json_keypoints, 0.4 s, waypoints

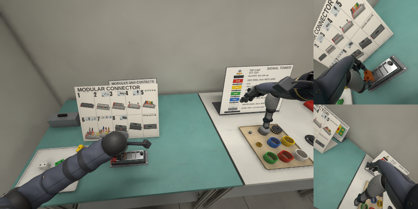R 408 -365 337, 0 0 -100, 100 0 0, 96, tips 15 -12 123, 21 106 124, 4 106 125, -13 107 122, -28 104 102. L 448 113 89, -9 17 -98, -100 1 9, 17, tips 14 -25 124, 15 -70 125, 6 -45 63, -10 -42 56, -22 -41 51. Base. Head -6 43. Camera 133 -9 655, 73 -7 -68, -10 -99 0
{"right": {"points": [407.9, -364.7, 456.8, 350.0, -364.6, 336.8, 466.0, -364.6, 336.9], "thumb": [14.9, -12.0, 123.1], "index": [21.1, 105.6, 124.2], "middle": [3.9, 106.2, 125.3], "ring": [-12.5, 106.7, 121.6], "little": [-28.2, 104.4, 102.2]}, "left": {"points": [458.5, 93.2, 206.5, 429.1, 113.6, 90.5, 466.3, 113.2, 87.0], "thumb": [14.4, -24.8, 124.1], "index": [14.5, -69.6, 125.2], "middle": [6.3, -44.8, 62.9], "ring": [-10.0, -42.2, 56.0], "little": [-21.7, -41.3, 50.8]}, "base": [0.0, 0.0, 0.000], "head": [-0.102, 0.748]}

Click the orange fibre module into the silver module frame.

{"right": {"points": [407.9, -364.5, 456.7, 350.0, -364.5, 336.6, 466.0, -364.5, 336.7]}, "left": {"points": [458.3, 94.3, 192.4, 437.2, 114.5, 75.5, 459.2, 114.4, 73.6], "thumb": [17.0, -46.8, 117.3], "index": [18.3, -45.9, 118.0], "middle": [6.3, -44.8, 62.8], "ring": [-10.1, -42.4, 55.7], "little": [-21.2, -40.9, 51.6]}}
